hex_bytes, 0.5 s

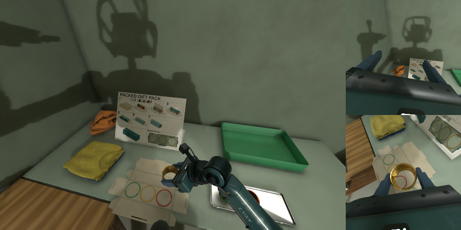R -10 468 282, -63 69 37, 51 1 86, 65. L -460 -31 222, 6 12 99, 97 21 -8, 110. Base. Head -5 34. Camera 598, 0 57 82, 100 0 0

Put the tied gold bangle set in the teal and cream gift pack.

9B15DEC0D924804701721800800800800800800000800800800800800
